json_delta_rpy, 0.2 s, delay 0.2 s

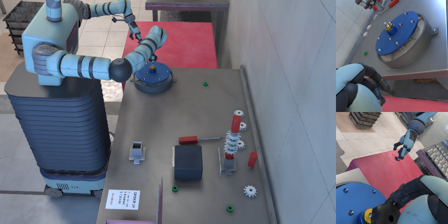R 480 65 177, -1 0 -100, -23 97 0, 39, tips 12 10 104, 18 61 106, 3 62 105. L 364 327 102, 0 0 -100, -73 69 0, 27, tips 13 -12 90, 13 -66 91, 5 -36 62. Base. Camera 620 -1265 1089, -3 72 -69, 100 4 0

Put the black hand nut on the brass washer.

{"right": {"position": {"x": -0.5, "y": 9.4, "z": -23.0}, "rotation": {"roll": -0.2, "pitch": 0.4, "yaw": 3.0}, "grip": 0.30}}
